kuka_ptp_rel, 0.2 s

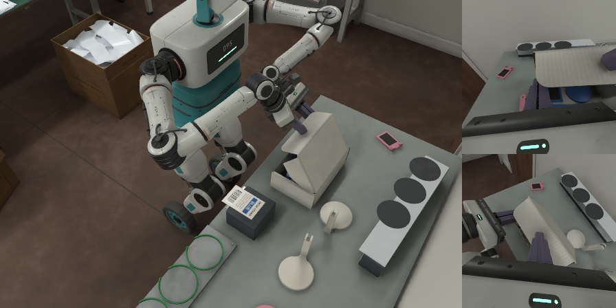R joints 90 44 -71 115 -95 74 22, 490 -64 209, 37 44 -81, 76 -64 0, 0. L joints 94 20 -108 125 -154 98 115, 515 56 129, 87 4 -48, 7 -100 4, 2. Torso joints 302. Base. Camera 825 -879 1141, -38 50 -78, 80 60 -1

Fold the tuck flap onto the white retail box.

R: PTP_REL {A1 0.04, A2 -0.04, A3 0.01, A4 0.07, A5 0.00, A6 0.04, A7 0.11}
R: GRIP(0.9)
L: PTP_REL {A1 0.02, A2 0.17, A3 0.07, A4 0.12, A5 0.03, A6 -0.07, A7 0.01}
L: GRIP(24.2)
